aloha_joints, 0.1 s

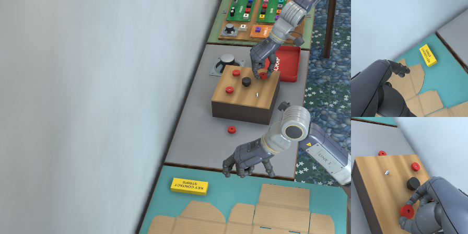R joints 55 97 -101 109 72 -46 36, 490 -155 98, -1 -1 -100, 89 46 -1, 10, tips 16 29 124, 15 65 125, 7 44 67, -10 40 59, -21 40 53. L joints 61 56 -44 102 47 -98 8, 501 358 163, 0 0 -100, -100 0 0, 96, tips 15 12 123, 23 -106 124, 6 -106 125, -10 -40 66, -21 -39 60. Torso joints 511. Base. Camera 424 1342 1288, 19 -71 -67, -98 -17 -10
[1.062, 0.982, -0.766, 1.776, 0.824, -1.707, 0.139, 1.00, 0.015, 0.012, 0.123, 0.023, -0.106, 0.124, 0.006, -0.106, 0.125, -0.010, -0.040, 0.066, -0.021, -0.039, 0.060, 0.958, 1.697, -1.760, 1.901, 1.259, -0.801, 0.632, 0.11, 0.016, 0.029, 0.124, 0.015, 0.065, 0.125, 0.007, 0.044, 0.067, -0.010, 0.040, 0.059, -0.021, 0.040, 0.053, 0.511, 0.000, 0.000, 0.000]

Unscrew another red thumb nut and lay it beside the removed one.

[1.062, 0.982, -0.766, 1.776, 0.823, -1.707, 0.139, 1.00, 0.015, 0.012, 0.123, 0.023, -0.106, 0.124, 0.006, -0.106, 0.125, -0.010, -0.040, 0.067, -0.022, -0.039, 0.060, 0.994, 1.651, -1.729, 1.809, 1.573, -0.759, 0.071, 0.00, 0.016, 0.041, 0.121, 0.017, 0.051, 0.121, 0.007, 0.044, 0.064, -0.010, 0.041, 0.057, -0.021, 0.040, 0.052, 0.511, 0.000, 0.000, 0.000]
